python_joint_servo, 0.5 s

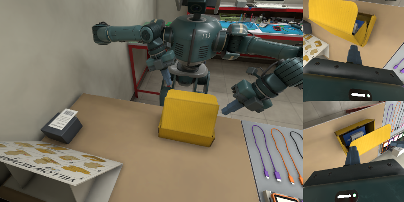R joints 108 45 -84 116 -73 74 -105, 409 -72 229, 17 42 -89, -2 91 42, 0. L joints 103 46 -89 87 -59 81 -137, 506 158 209, 0 -49 -87, -2 87 -49, 0. Torso joints 305. Base. Camera 901 -9 606, -68 -20 -71, -26 97 -2
right.servo_j([1.876, 0.786, -1.466, 2.025, -1.278, 1.293, -1.836])
right.gripper.move(0.000)
left.servo_j([1.798, 0.810, -1.555, 1.517, -1.038, 1.416, -2.398])
left.gripper.move(0.000)
torso.move(0.305)
base.move(0.000, 0.000, 0.000)

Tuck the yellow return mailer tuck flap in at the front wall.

right.servo_j([1.887, 0.448, -1.532, 1.899, -1.380, 1.187, -1.630])
left.servo_j([1.795, 0.670, -1.561, 1.564, -1.076, 1.314, -2.235])
